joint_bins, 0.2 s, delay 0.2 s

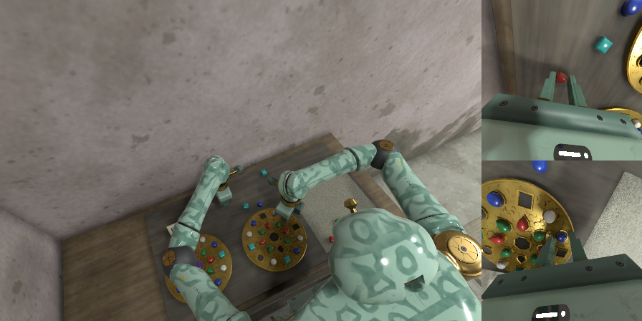R joints 103 20 -93 109 120 -105 92, 452 -32 50, 0 1 -100, 51 -86 -1, 29. L joints 87 24 -66 78 113 -126 3, 613 153 40, 1 0 -100, -100 0 -1, 24. Torso joints 190. Base. Camera 130 231 928, 57 -19 -80, -40 -91 -6

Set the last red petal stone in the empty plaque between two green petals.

128 137 130 113 131 125 117 72 130 135 121 163 142 124 161 0 128 128 128 128
